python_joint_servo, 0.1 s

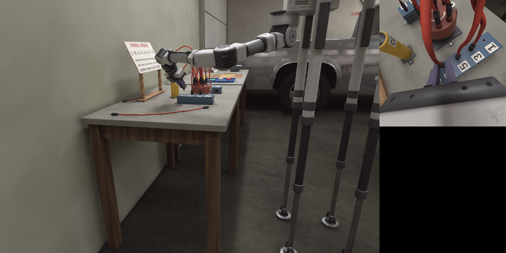R joints -52 77 86 82 -118 -88 84, 755 -24 900, -27 -61 -75, -92 39 0, 14. Torso joints 664. Base. Camera 351 1302 1102, 26 -92 -31, -97 -26 -3
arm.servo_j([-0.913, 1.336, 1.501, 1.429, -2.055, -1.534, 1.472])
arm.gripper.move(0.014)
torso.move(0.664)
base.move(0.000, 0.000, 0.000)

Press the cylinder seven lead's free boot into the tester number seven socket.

arm.servo_j([-0.912, 1.333, 1.504, 1.427, -2.050, -1.530, 1.472])
arm.gripper.move(0.000)
